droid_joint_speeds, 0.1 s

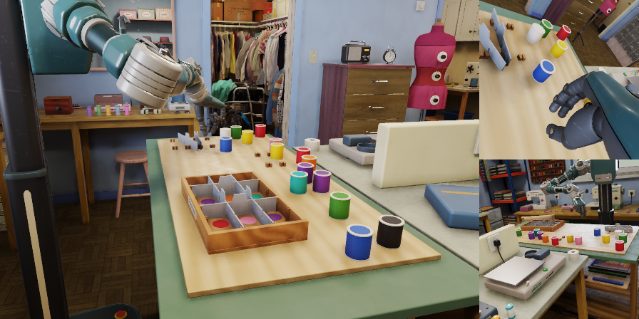R joints 40 62 -65 132 35 -52 39, 425 -92 123, 9 8 -99, 81 57 12, 15, tips 15 32 125, 24 62 125, 6 62 125, -10 40 66, -22 39 60. Torso joints 828. Base. Camera 44 -1166 369, 40 87 -29, 91 -41 1

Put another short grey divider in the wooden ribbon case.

[0.08, -1.12, -0.08, -0.17, -0.69, -1.28, 0.63, 0.84, 0.000, 0.000, 0.000, 0.000, 0.000, 0.000, 0.000, 0.000, 0.000, 0.000, 0.000, 0.000, 0.000, 0.000, 0.000, 0.000, 0.000, 0.000, 0.00]
